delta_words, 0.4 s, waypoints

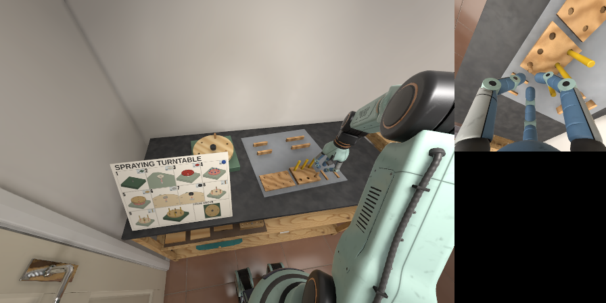R 455 580 425, 1 100 0, -31 0 95, 20, tips 0 -18 147, 15 9 147, -16 9 146. Base. Camera 692, 0 74 67, 100 0 0

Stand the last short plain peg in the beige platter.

R down 30 open 1i500500500m500500500
